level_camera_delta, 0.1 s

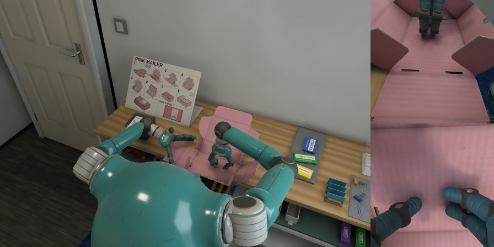R 152 1052 923, 3 100 6, -91 0 42, 25, tips 0 -21 143, 12 20 144, -12 23 145. L -8 1035 990, 82 41 -40, -44 0 -90, 126, tips 0 101 127, 12 -99 131, -12 -100 131. Base. Camera 1890, -1 65 76, 100 1 0

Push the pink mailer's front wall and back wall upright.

R502509498499500499510t500495502i500506502m500503501 L500501501500500500499t500501499i500498498m500497498 B500500500
